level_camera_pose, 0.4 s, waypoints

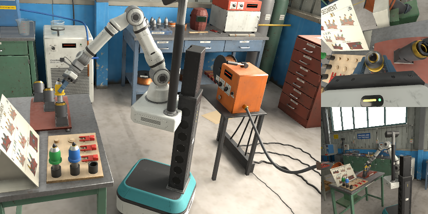R -498 786 1667, -51 70 -49, -45 27 85, 48. Base. Camera 999, 4 45 89, 100 -8 0
R375696667449570451455527585048 B500500500

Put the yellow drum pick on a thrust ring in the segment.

R377704665449570450455527585033
